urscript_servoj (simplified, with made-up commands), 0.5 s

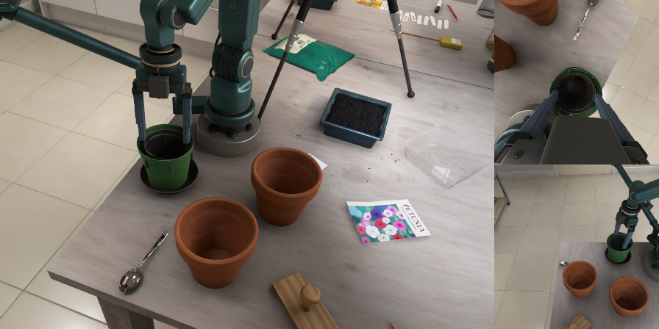R joints 42 -9 130 5 52 -35, 123 -146 119, 12 -2 -99, -17 -98 0, 72. Camera 719 -128 613, -70 18 -69, 17 98 8
servoj([0.7388, -0.1549, 2.2770, 0.0832, 0.9116, -0.6127])
rq_move(26)

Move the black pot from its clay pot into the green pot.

servoj([0.7391, -0.1287, 2.3153, 0.0876, 0.8473, -0.6198])
